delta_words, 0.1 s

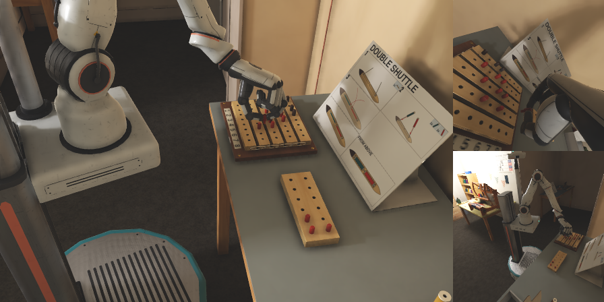R 126 736 980, 13 92 -37, 99 -14 0, 0, tips 24 52 154, 26 79 156, 9 64 88, -14 60 80, -31 59 73. Camera 834, 1 66 76, 100 -2 0

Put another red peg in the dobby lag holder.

R left 18 down 27 away 14 tipnear 4 tipleft 4 open 1t501510495i502490495m500500500r500499500l501500500
